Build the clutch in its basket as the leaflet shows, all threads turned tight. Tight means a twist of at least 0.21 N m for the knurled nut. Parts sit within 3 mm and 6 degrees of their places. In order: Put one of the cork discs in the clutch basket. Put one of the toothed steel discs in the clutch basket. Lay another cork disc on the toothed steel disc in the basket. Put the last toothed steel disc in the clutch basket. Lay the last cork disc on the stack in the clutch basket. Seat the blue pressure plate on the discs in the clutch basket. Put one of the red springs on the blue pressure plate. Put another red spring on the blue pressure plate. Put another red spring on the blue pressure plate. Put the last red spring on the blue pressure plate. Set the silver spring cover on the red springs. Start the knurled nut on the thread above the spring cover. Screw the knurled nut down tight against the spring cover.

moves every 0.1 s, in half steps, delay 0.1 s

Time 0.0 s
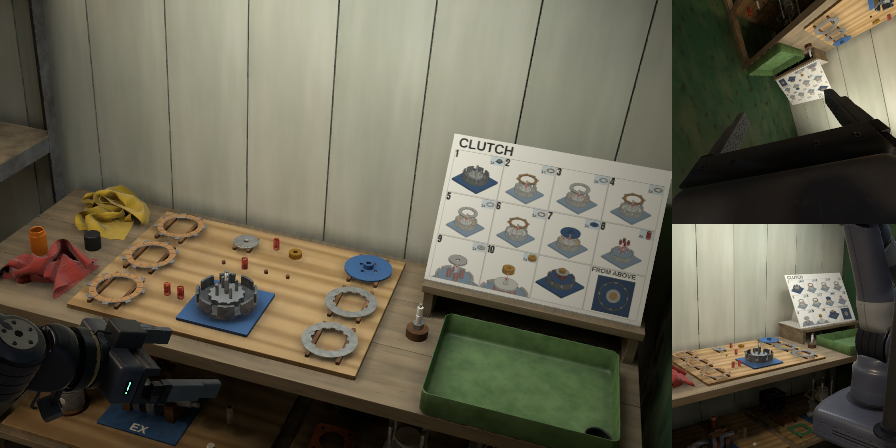C529 R462655445570543557437500578110e355580428

hold
R502500501
R500500504500498500500
R498502512500494500500
R496504520497490501500
R493504526497488501500
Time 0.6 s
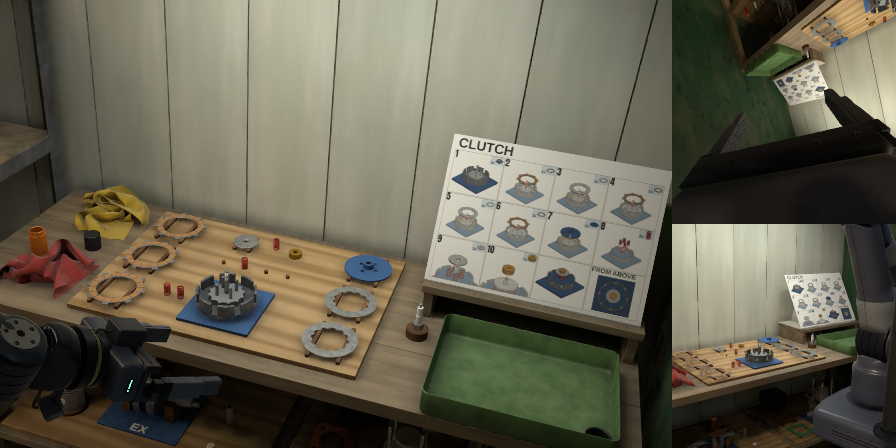C529 R461656447568543559434500575110e356580427

R489504533496484500500
R483508539494478499500
R481512544491474500500
R474514547488472500500
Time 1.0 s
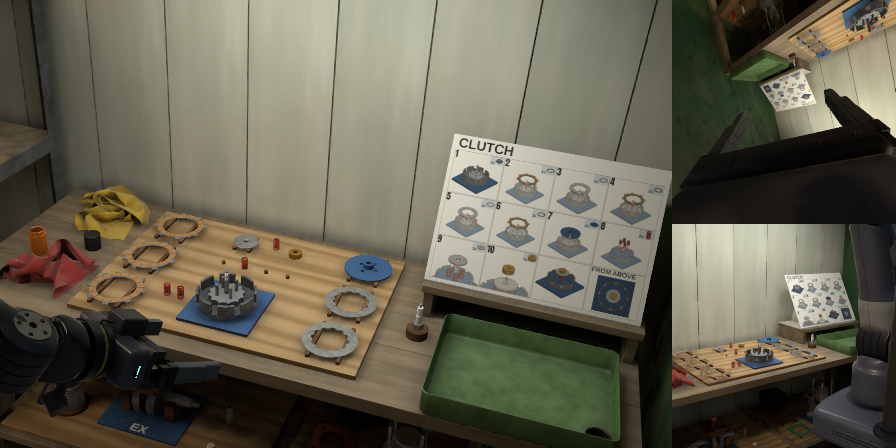C529 R458657455558546567423504564110e357579423

R469518549485468499500
R463522551481462497500
R458524552480458496500
R452524551478456495500
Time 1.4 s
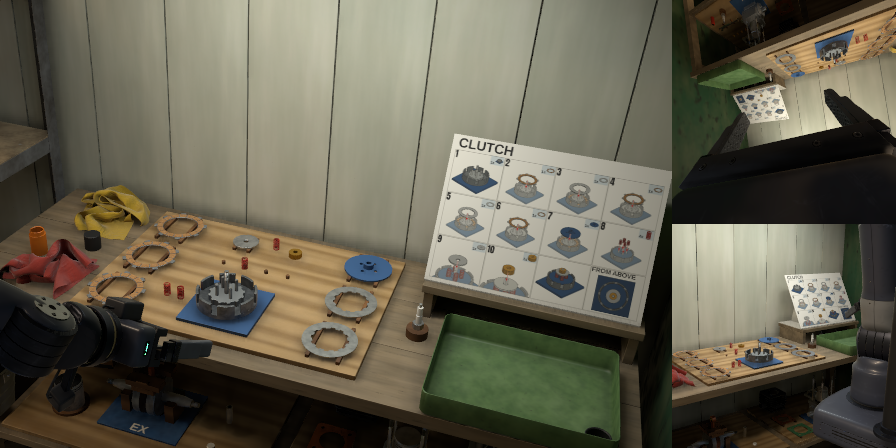C529 R450662466540554573409513540110e360578417

R445524550476454494500
R443526546477450492500
R438528543476448489500
R436528538475446487500
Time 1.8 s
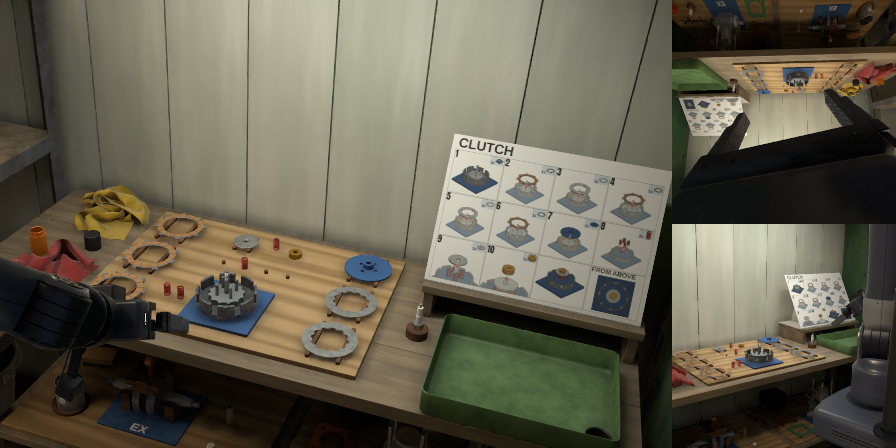C529 R437668476517566573403523502110e364577411

R434528533476442482500
R435528528475438479500
R436528525476438478500
R437526520477436476500
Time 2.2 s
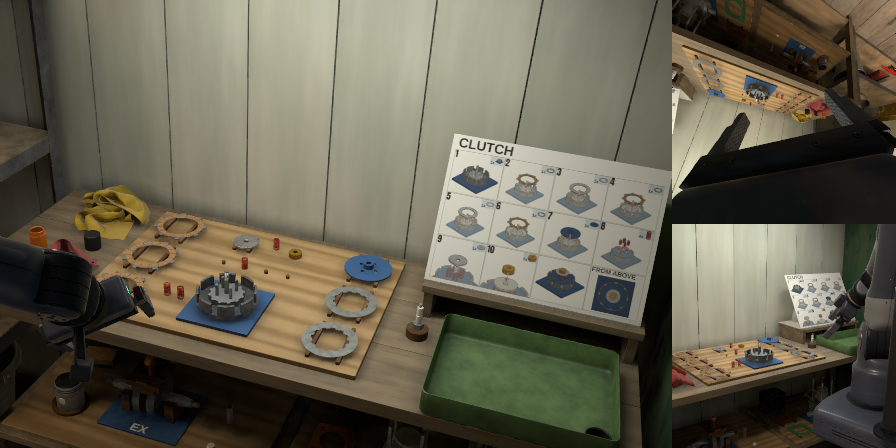C529 R422674482498578562417533455110e370576406

R439524517479436475500
R441522516480434473500
R445518513484434471500
R448516512485434469500
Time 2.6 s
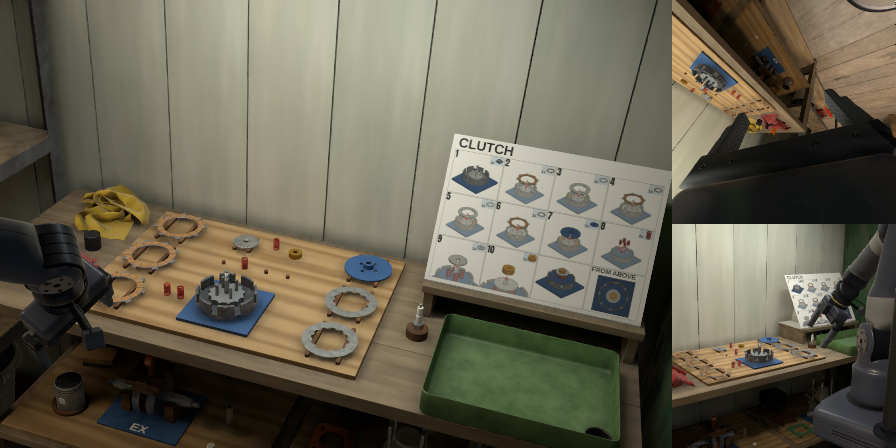C529 R410679485488588546457538418110e377575404

R449514513487436470500
R451512514489434469500
R454508514493436471500
R456506515495438472500
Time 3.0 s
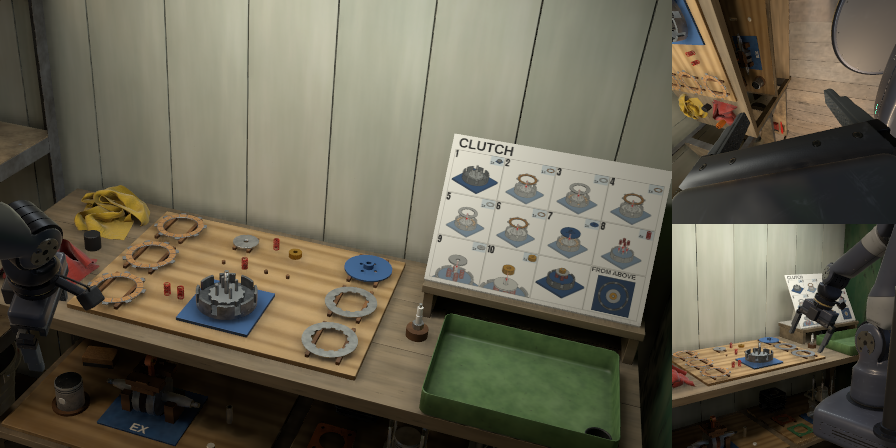C529 R399681488490594534510534407110e384574405

R455504516497438471500
R455500516499440472500
R454498518501442473500
R454498518503444474500
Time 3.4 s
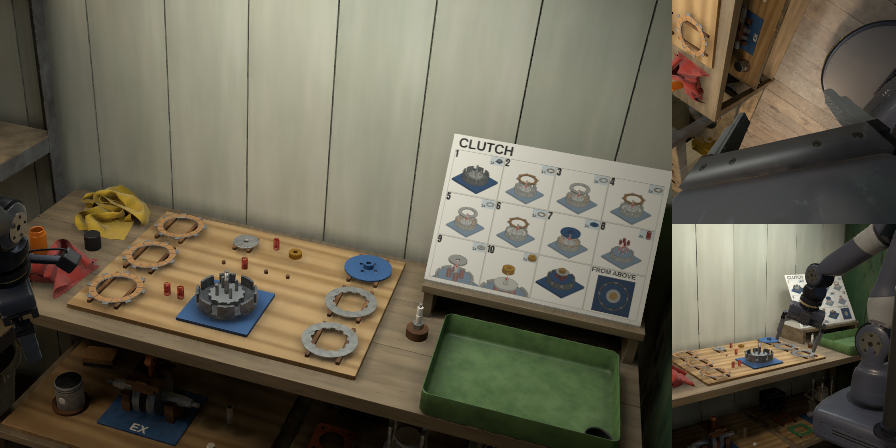C529 R389682491497596529557526422110e388574407

R454498518502446476500
R455496516503450477500
R456494515506454481500
R457494513505458482500
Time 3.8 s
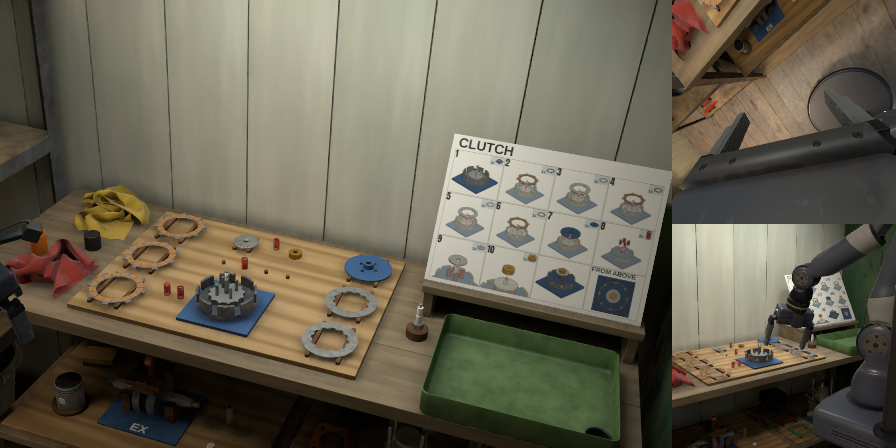C529 R378681495502594533588514454110e390574410

R459494512505462482500
R460494510506464485500
R464492508507468488500
R469494506506474489500
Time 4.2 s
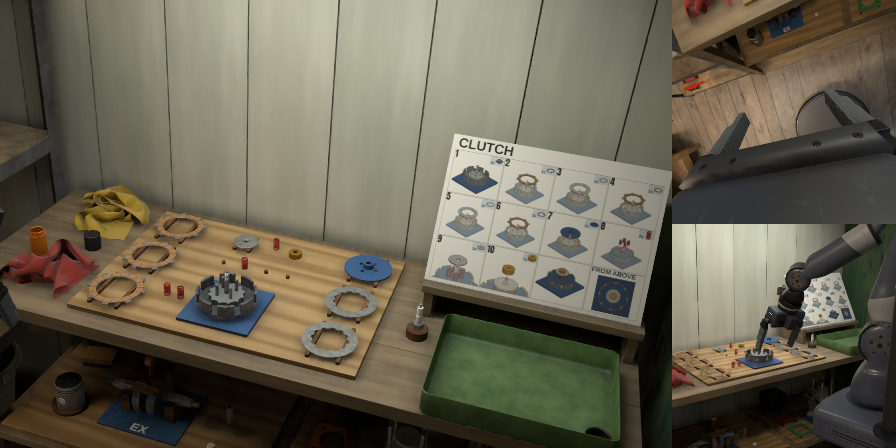C529 R371680497504593537597505476110e391573412

R475496504504478493500
R479496505503482495500
R485496503503488495500
R490498501502492496500
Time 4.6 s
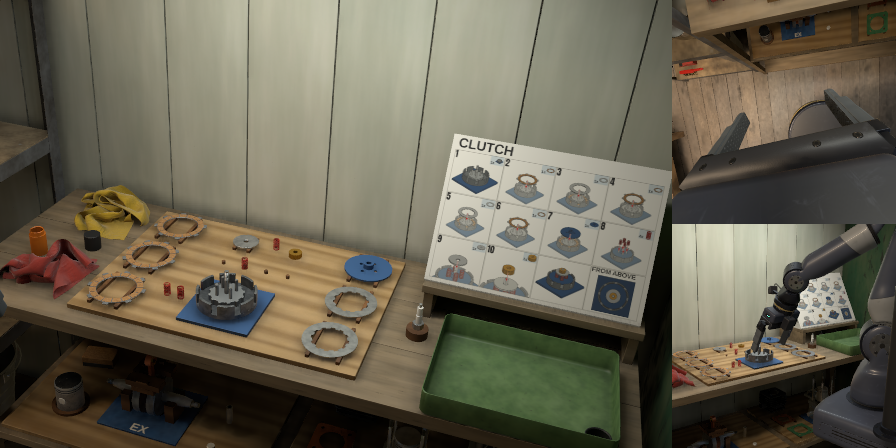C529 R366679498504591540599500489110e392573413

hold
hold
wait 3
B506498497
B516494493
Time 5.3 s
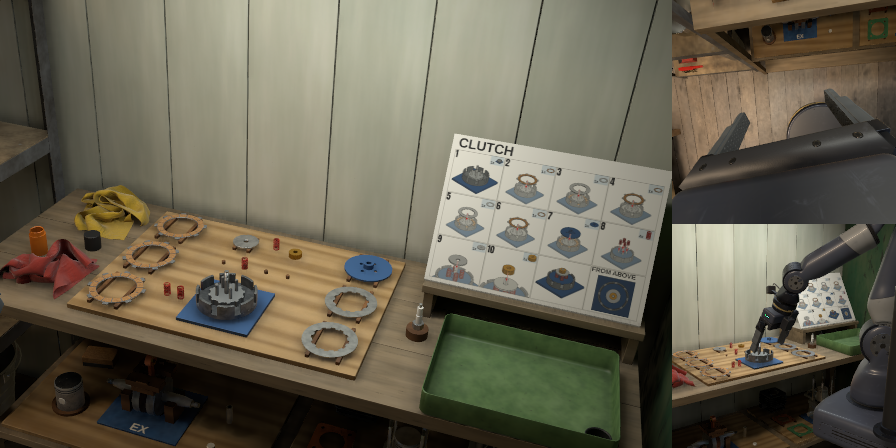C529 R366679498504591541600500491110e392573414

B528490488
B538487484
B548484480
B554481477
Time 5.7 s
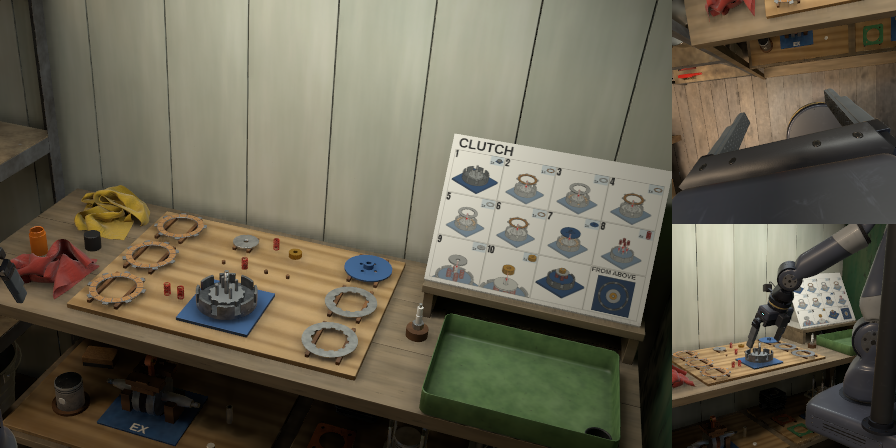C529 R375679511505591541599500487110e399573429

B559479475
B560478474
B561478473
B558479475
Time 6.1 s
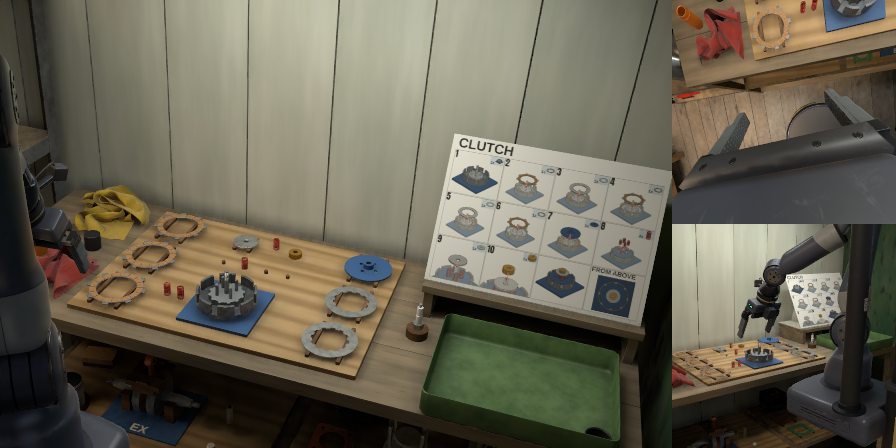C529 R395679536508591540598500479110e413573453

B554480477
B548482479
B539486483
B530490487
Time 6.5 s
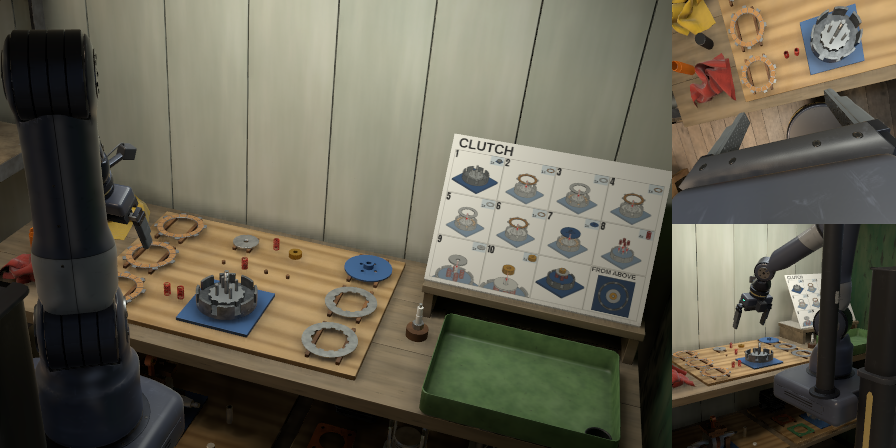C529 R415679557511591539596500473110e426573471

B519494492
hold
hold
hold
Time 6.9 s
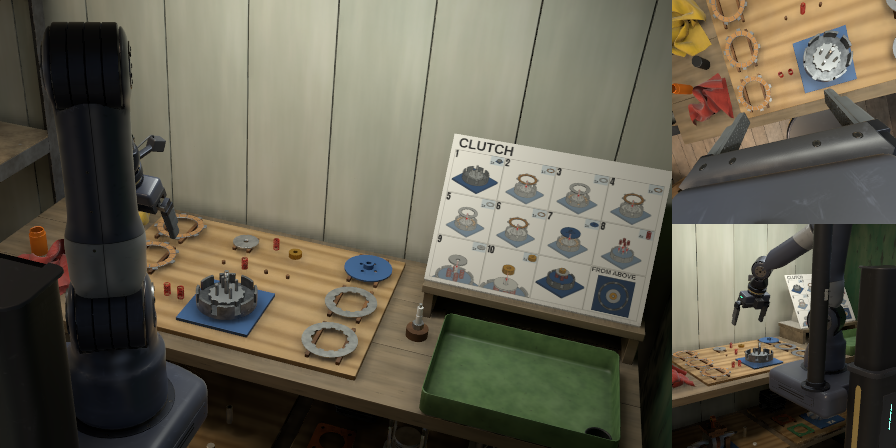C529 R420679563512591539596500471110e429573475

hold
hold
hold
hold
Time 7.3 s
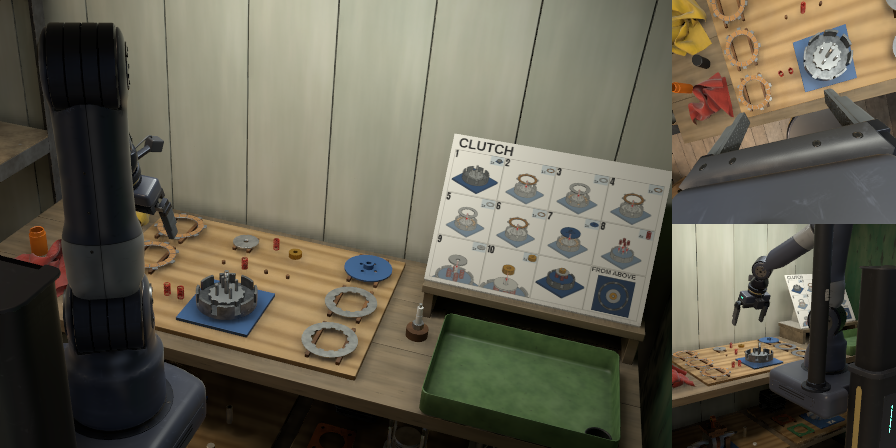C529 R420679563512591539596500471110e429573475

R500504500
R500516500e500518500
R503534499e501536498
R503546499e500544500
R500552500e498542508
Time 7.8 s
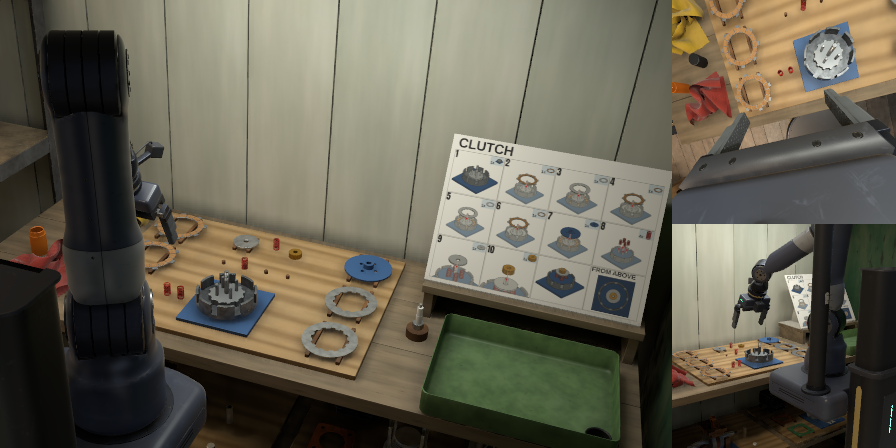C529 R420684563512591539596500471110e429579476

R500550500e499542506
R501542498e500542500
R503534499e501540494
R501524498e502540488
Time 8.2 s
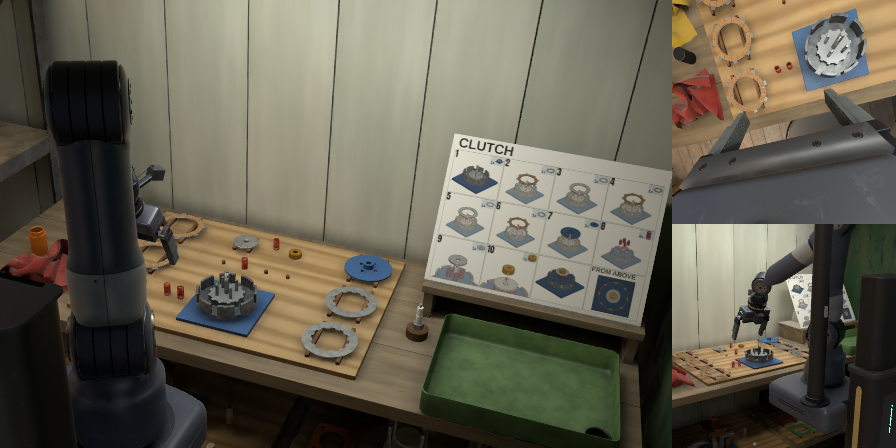C529 R420695563512591539596500471110e428588476

R500510500
hold
hold
hold
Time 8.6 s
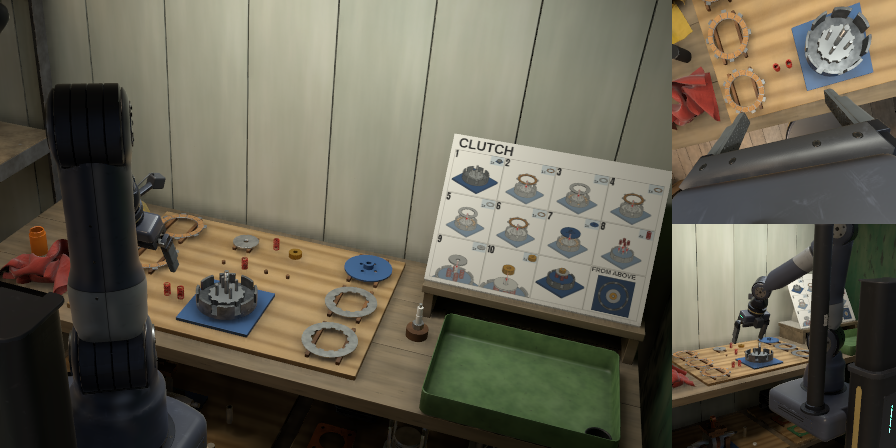C529 R420697563512591539596500471110e429591475

hold
R493508508495500502460
R484520516491500504460
R471534532484500505460
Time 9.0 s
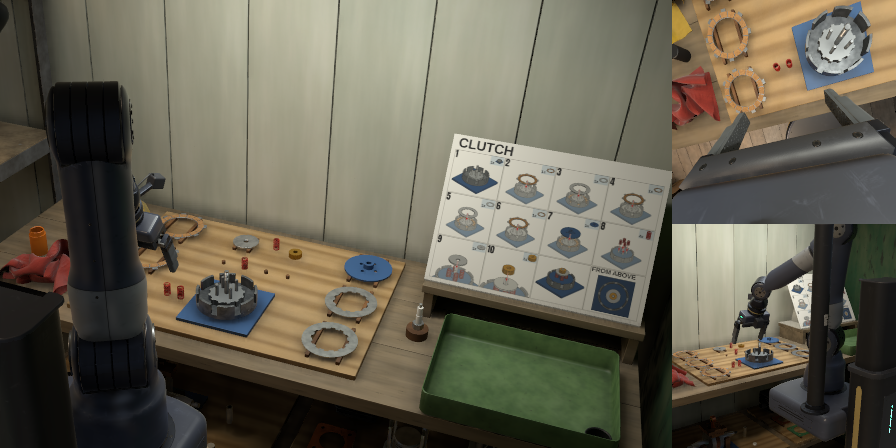C529 R419698564511592537596500471102e428591480

R460546544476500507460
R452554554473500508460
R451554553472500510468
R454550548472498510500
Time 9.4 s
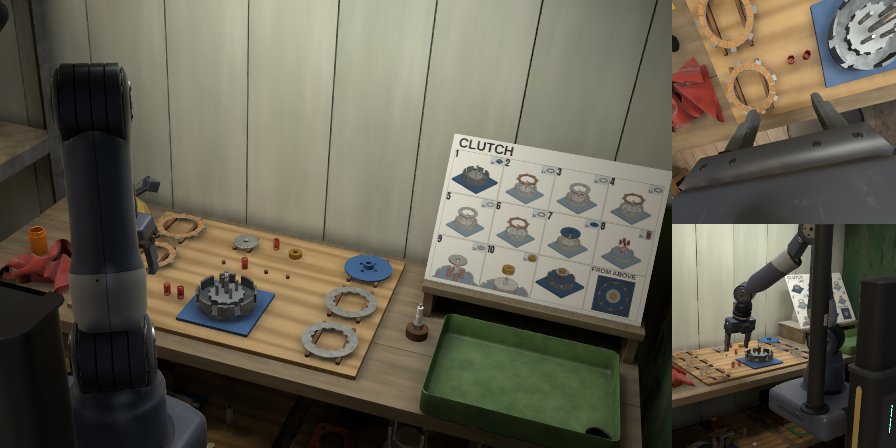C529 R410708574507598520596499471066e421594505

R459546542475498509500
R467542535482500508500
R474538527488500505500
R482534520494500503500
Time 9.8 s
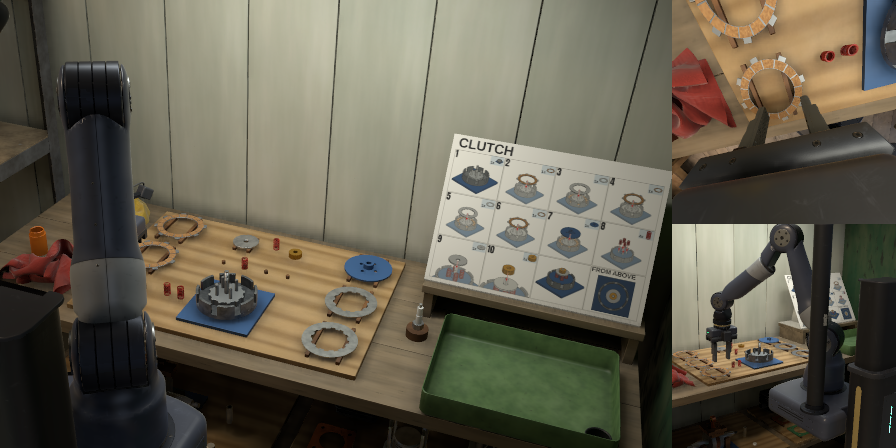C529 R400719583501600502596500471048e416602523

R488526514497500501500
R494514506
hold
hold
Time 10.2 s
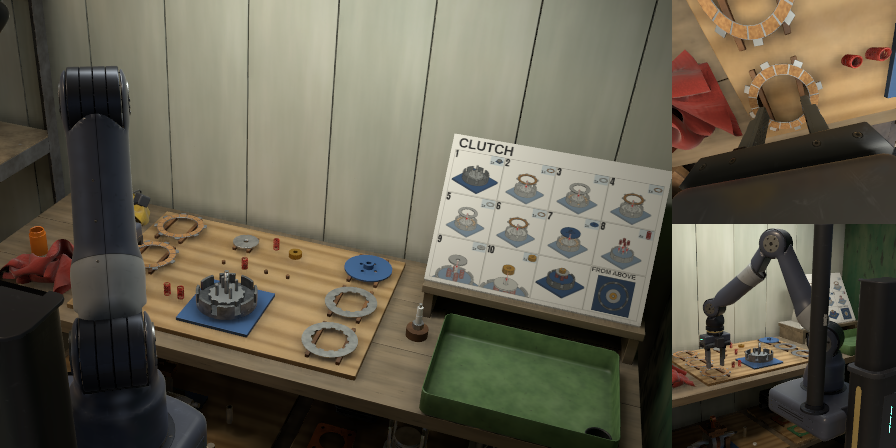C529 R399723585500600500596500471048e415604527

R503498499499500502500
hold
R501500498500500500500
hold
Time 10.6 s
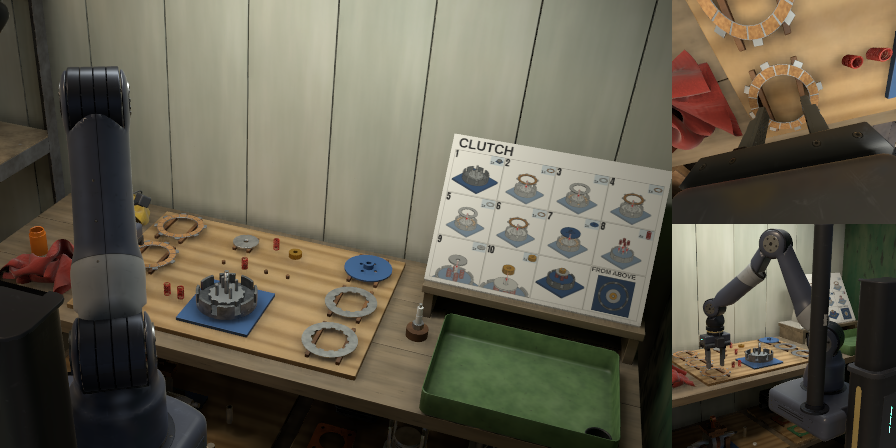C529 R399723585500600500596500471048e415604528

hold
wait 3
R504496497
hold
R501498498
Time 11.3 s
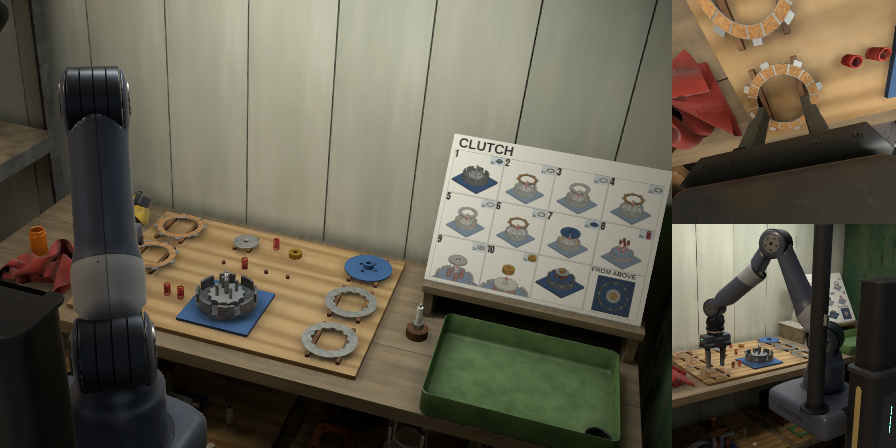C529 R399722585500600500596500472048e415604527

hold
hold
R501510498
R500520500
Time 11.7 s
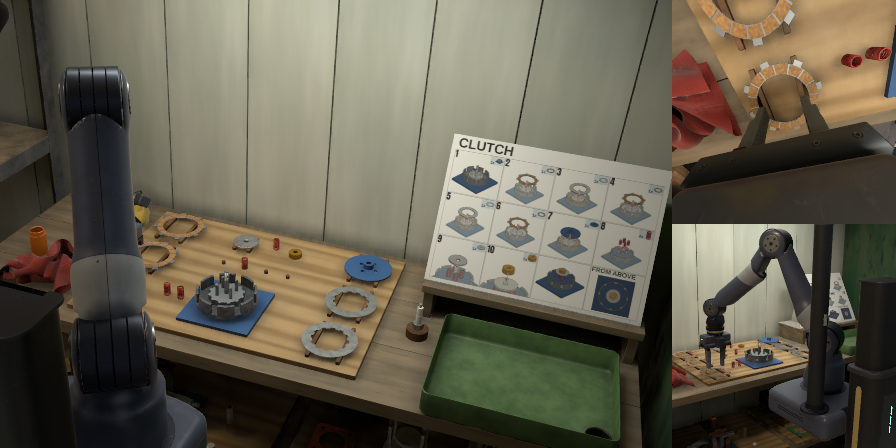C529 R399724585500600500596500471048e415604528

R500524500
R500522500
R501516498
R501510498502500501515
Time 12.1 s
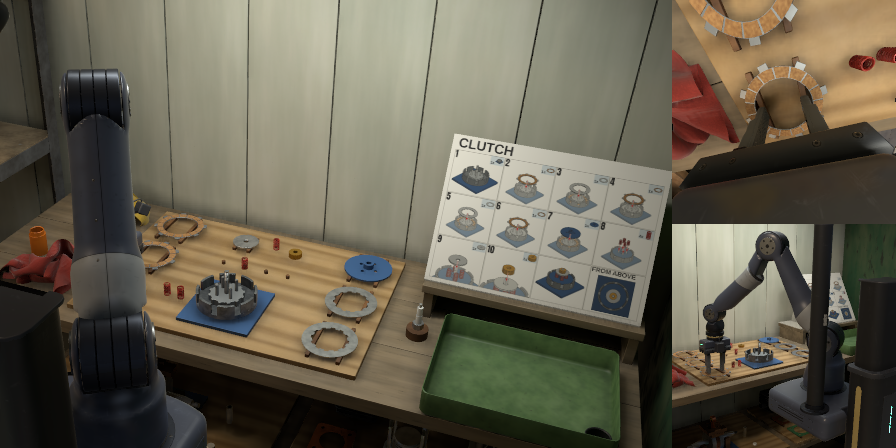C529 R399728585500600500596500471048e414606531

hold
R501504498500500500500
hold
hold
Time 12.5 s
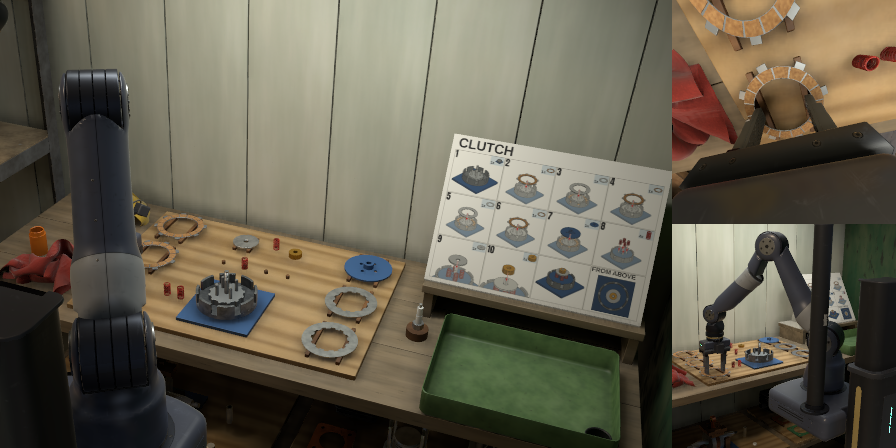C529 R398728585500600500596500471059e414606531

hold
R504486497
R506464497
R515436497
R531422494
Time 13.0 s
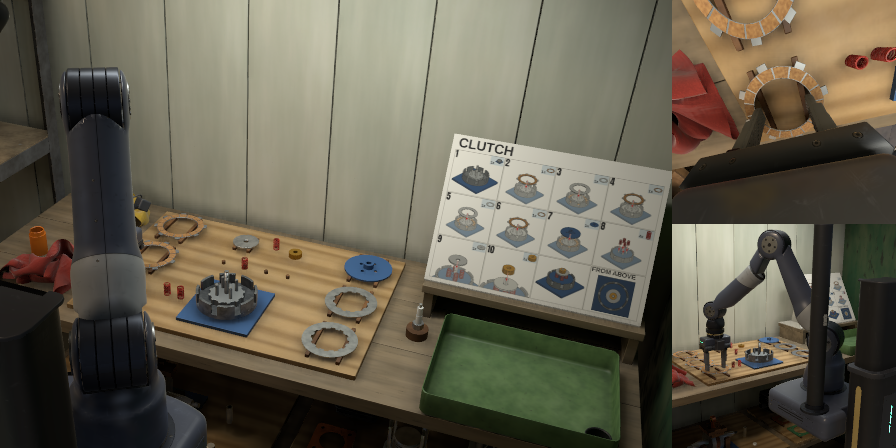C529 R400721585500600500596500472059e416603526

R558432490500504500500
R583448486500508500500
R598460483500508500500
R606466480500508500500
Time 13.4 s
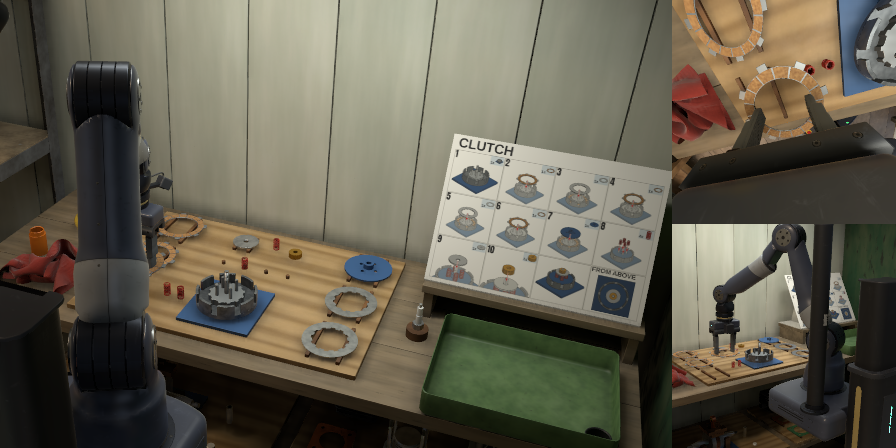C529 R418708582499600500594501467059e423598516

R609472480500510500500
R611476481501510498500
R608484481499508497500
R609494480498508499500
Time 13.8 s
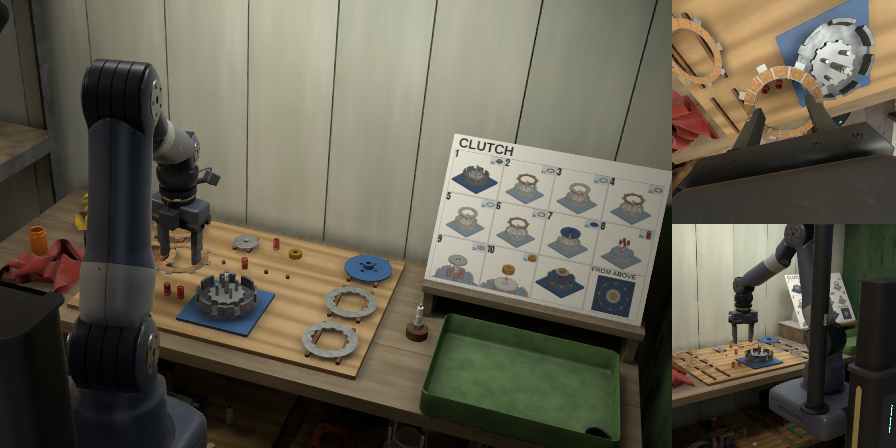C529 R442704578499600500592501460059e431596511

R595504484500508500500
R577514488501506498500
R549532493
R525548496
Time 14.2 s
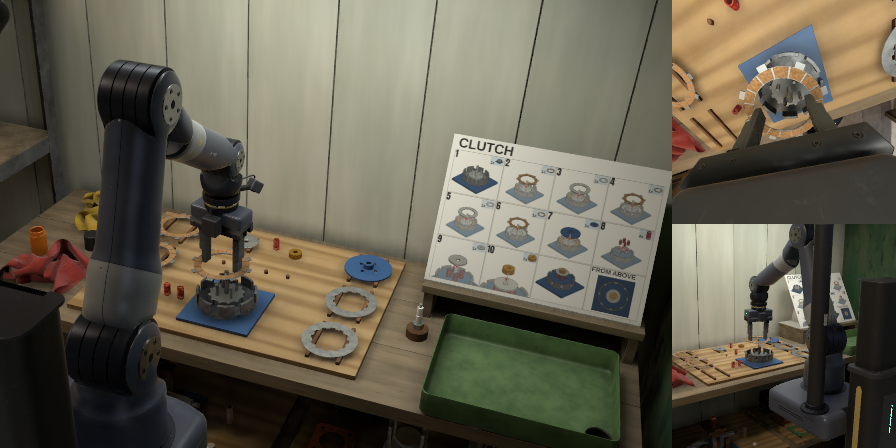C529 R455707577499600501590501457059e436597512

R508550498
R501540498
R500522500
hold
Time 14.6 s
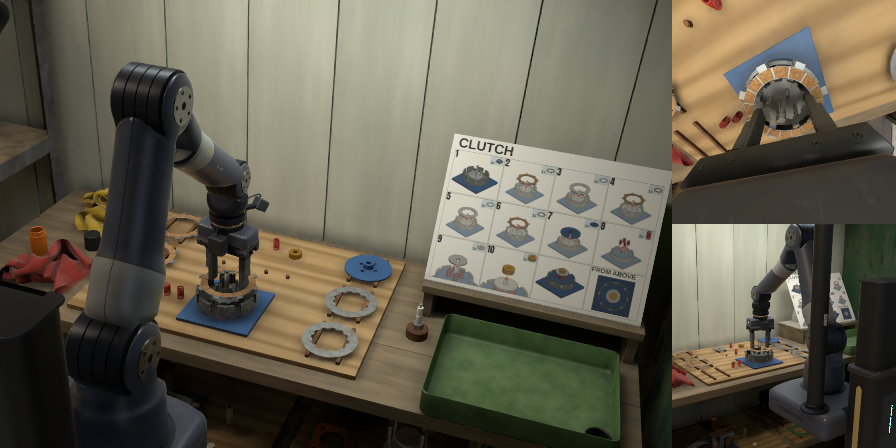C529 R456716576500600501590501457059e438599517

hold
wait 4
R497508496500502500500
R493518496500504500500
R495522497
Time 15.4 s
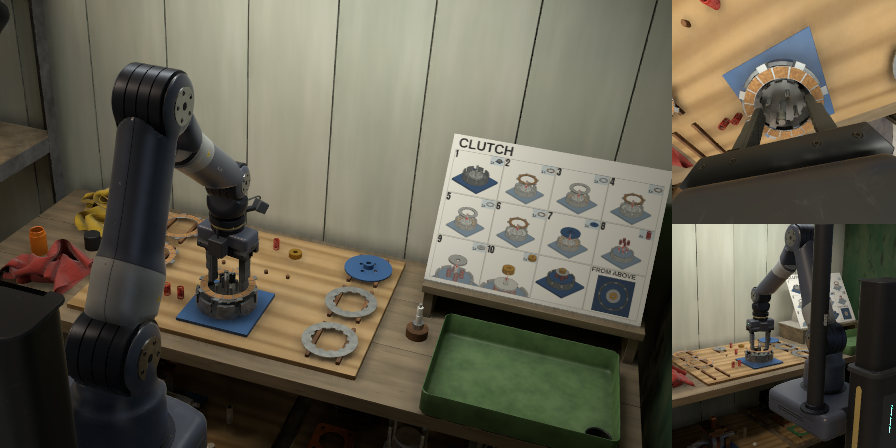C529 R456717576500600501590500456059e438599518

R498518499
R501512498
hold
hold
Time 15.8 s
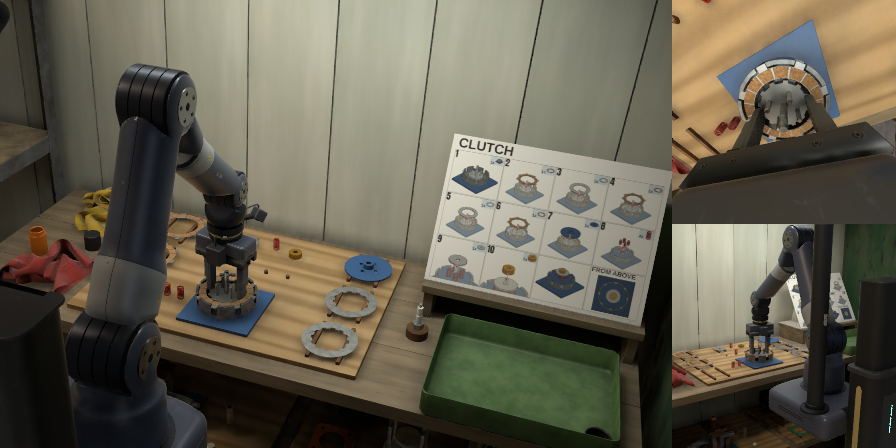C529 R455721576500600501590500456059e439600520

hold
R501498498500500500494
hold
hold
hold
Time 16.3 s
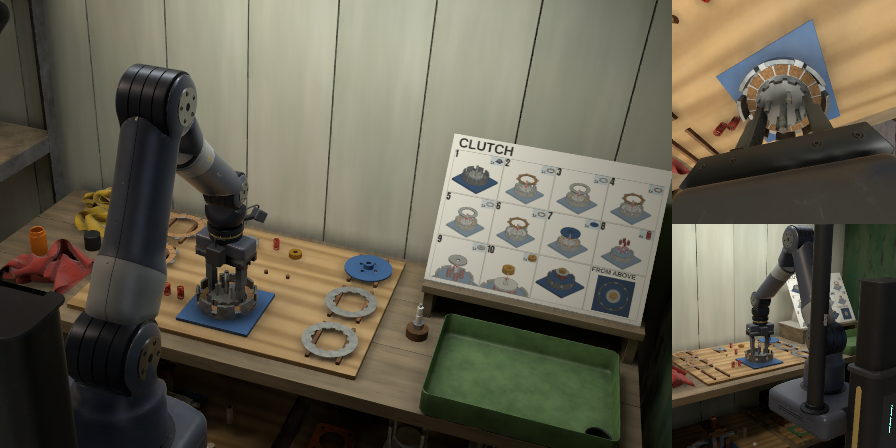C529 R455721576500600501590500456053e439600520

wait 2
R498482499
R500462500
R501438498
R507424495
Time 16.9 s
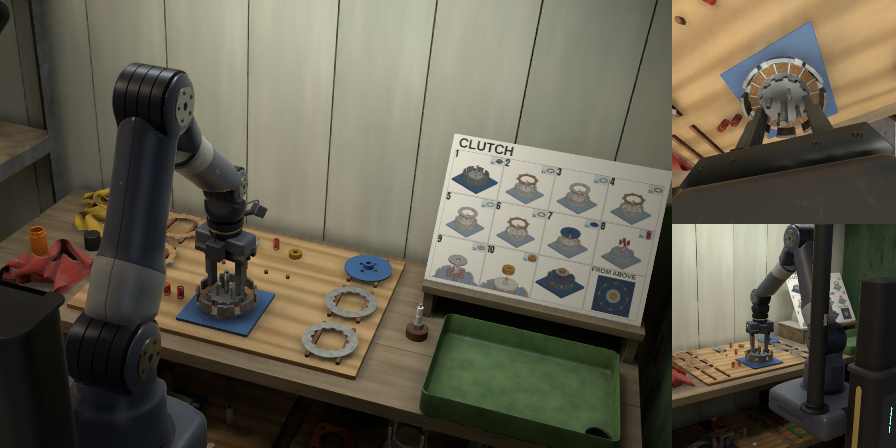C529 R455715576500600501590500456053e437598515

R520434488500498500500
R537456482500494500500
R562482470500490500500
R580500462498488499483
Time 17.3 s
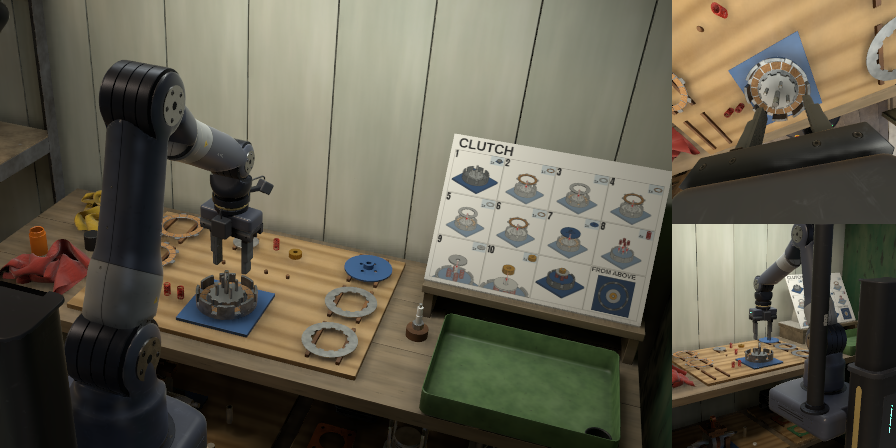C529 R461703573500600501591501459053e438595508

R592516457498486499500
R593524455498486499500
R590530456498486499500
R593532455498486499500
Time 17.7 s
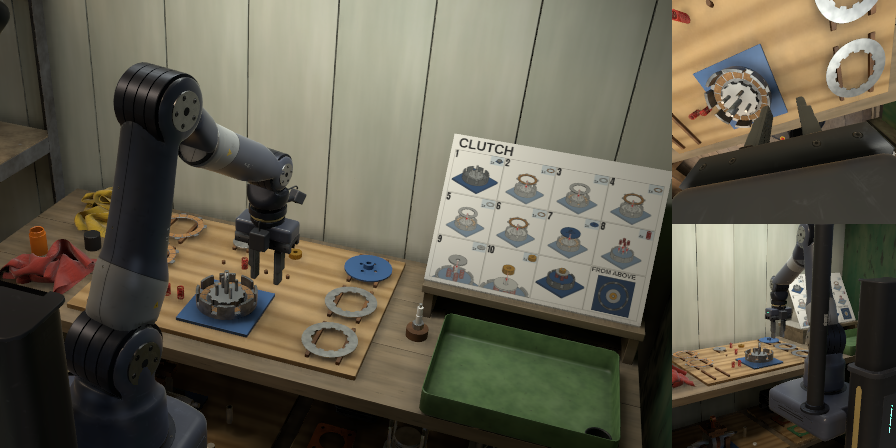C529 R480707565499600500595501468036e446597509

R592532457501486498500
R589532457501486498500
R576536464498486499500
R558540473498490499500
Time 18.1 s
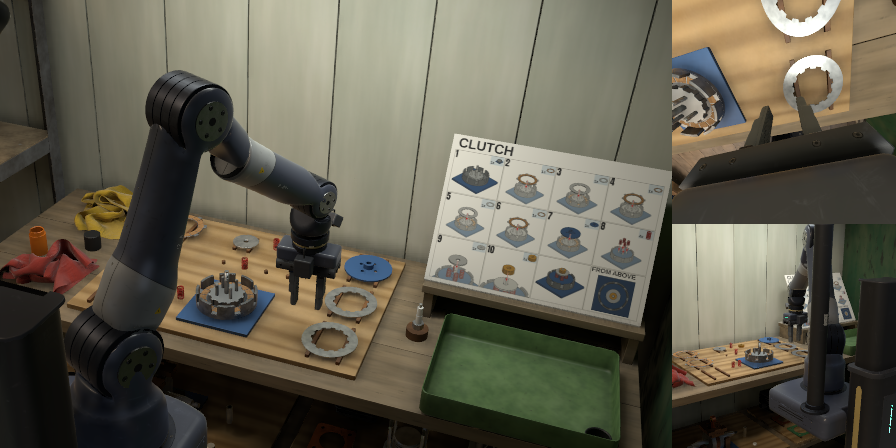C529 R500714556499600500598501478036e457601511

R539538483499494497500
R523532487499496497500
R510518494
hold
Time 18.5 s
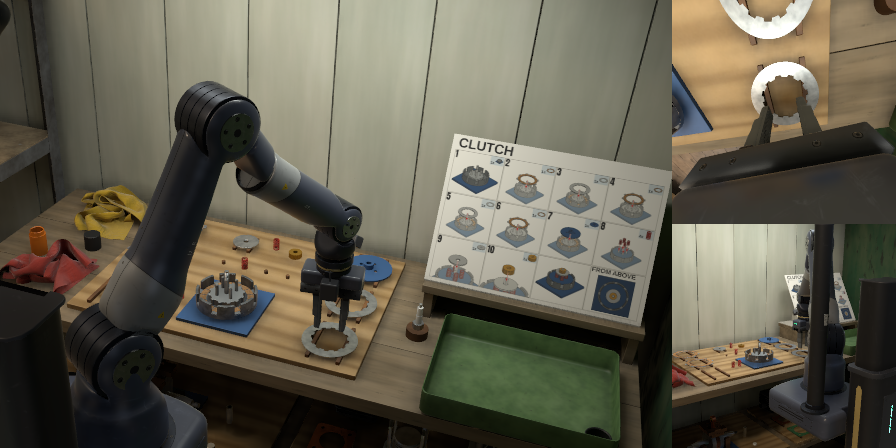C529 R507722552500600500599500483036e462604513

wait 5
R498500499
hold
hold
R498498499
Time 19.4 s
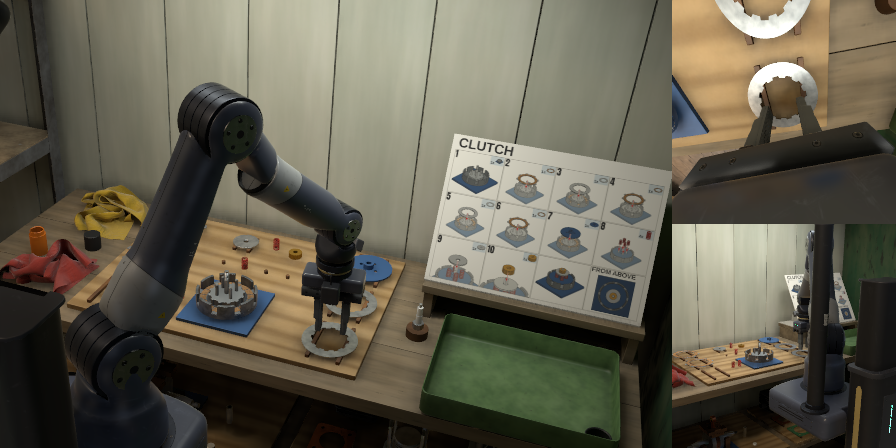C529 R507722552500600500599500483036e462604513

hold
R498500499
R500510500502500501500
R499520502
R499526502
R497524501
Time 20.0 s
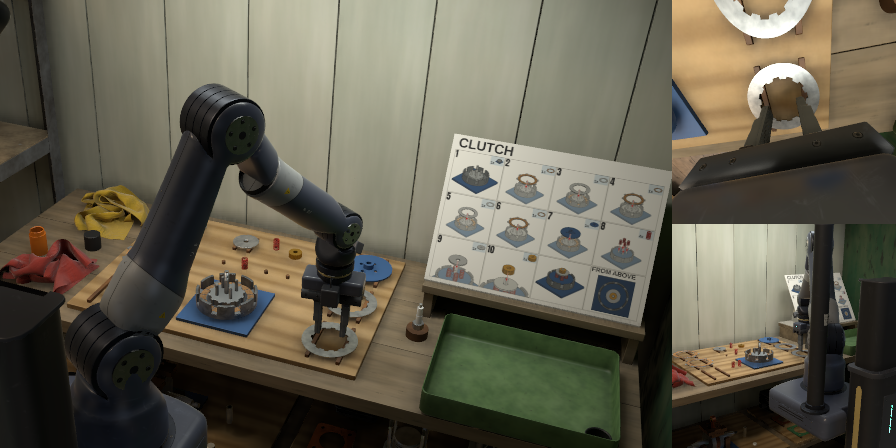C529 R507725553500600500599500483036e464605514

R498518499
R500510500500498500512
R500504500
hold
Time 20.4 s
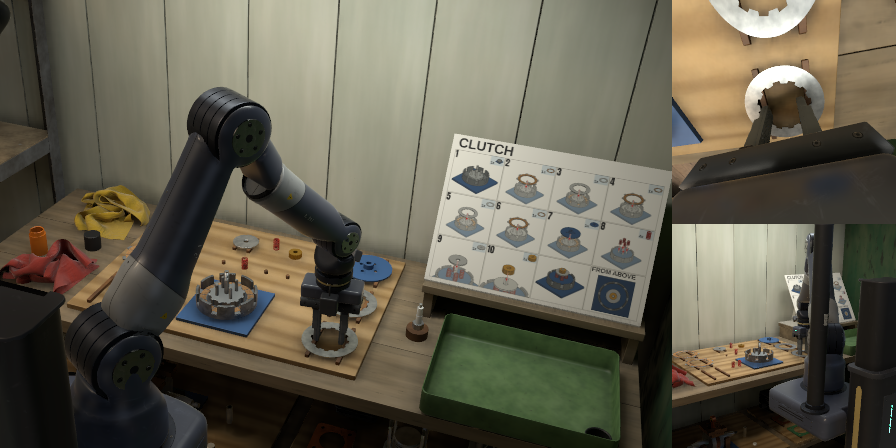C529 R507728553500600500599500484044e465606515

hold
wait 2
R498482499
R496462500
R487436507
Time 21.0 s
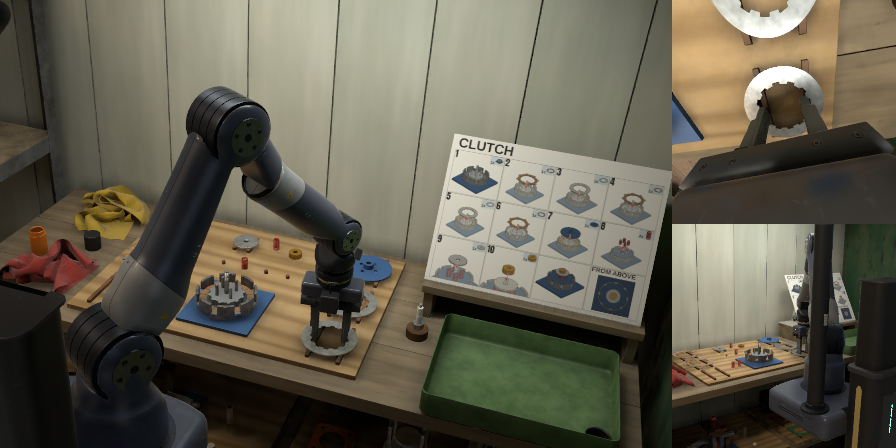C529 R507724553500600500599500484045e463605514

R471424512
R446430523501504498500
R425448534500506500500
R409460542502508501500
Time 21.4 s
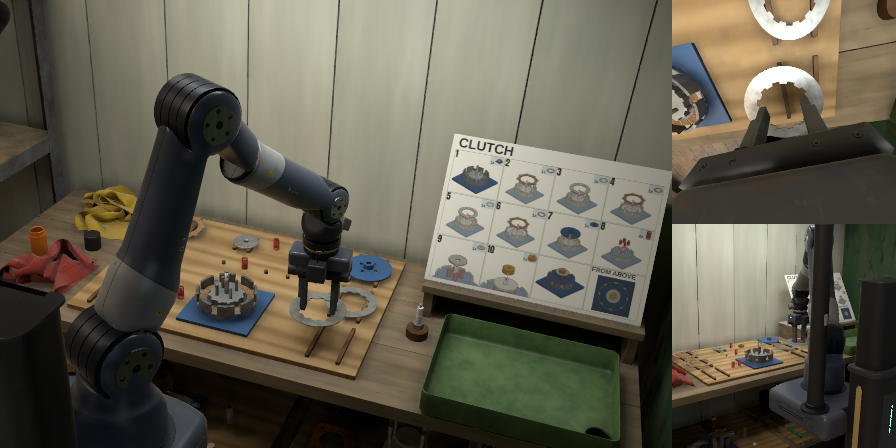C529 R494710559500600500598500481045e452599509

R403466545502508501500
R400470546501506503500
R402476547501506503500
R400486546499506502500
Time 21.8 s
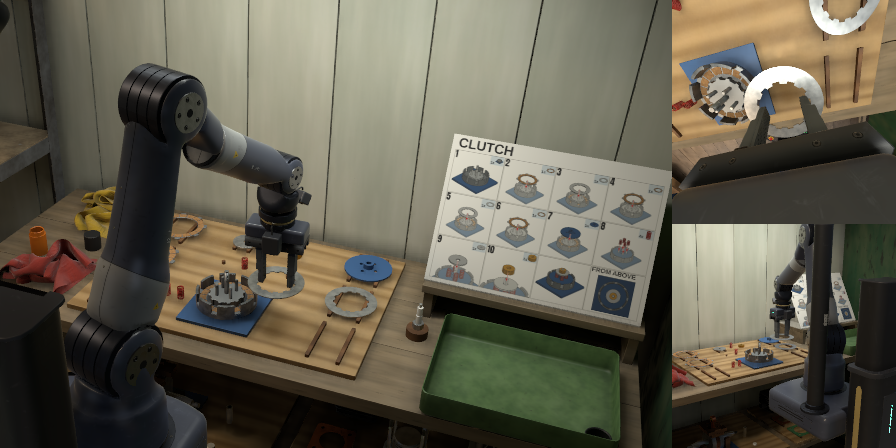C529 R475704567500600501597500476045e442596507

R400494546500506500500
R417506539502506501500
R439518528
R464538517501502503500
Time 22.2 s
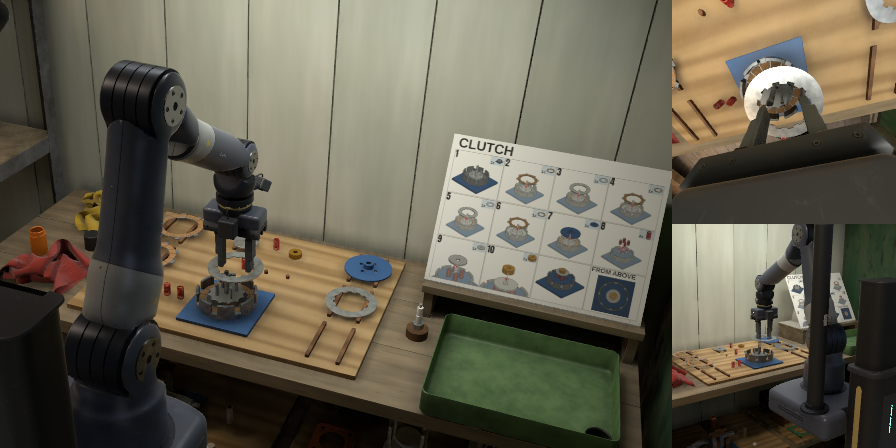C529 R457705575500600500596500473045e437596511

R485552508
R496552503
R500542500
R501522498
